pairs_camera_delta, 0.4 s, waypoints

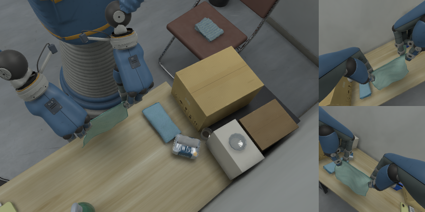R -270 67 969, 0 37 93, 73 63 -26, 0, tips 25 65 199, 31 88 201, 11 72 101, -19 69 90. L -126 -24 1041, -21 50 84, -57 -76 31, 0, tips 23 -67 198, 31 -92 201, 11 -72 101, -19 -69 90. Camera 1915, 7 -43 -90

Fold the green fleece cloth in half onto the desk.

R: position x=-6 y=+4 z=+8 rotation rx=-0.1 ry=+3.8 rz=+8.2 thumb thumb_x=+4 thumb_y=+21 thumb_z=-7 index index_x=+3 index_y=-22 index_z=-8 middle middle_x=+0 middle_y=+0 middle_z=+0 ring ring_x=+0 ring_y=+0 ring_z=+0 | L: position x=+1 y=-5 z=-3 rotation rx=+2.0 ry=+1.8 rz=-3.6 grip=+1 thumb thumb_x=+5 thumb_y=-20 thumb_z=-7 index index_x=+3 index_y=+19 index_z=-7 middle middle_x=+0 middle_y=+0 middle_z=+0 ring ring_x=+0 ring_y=+0 ring_z=+0
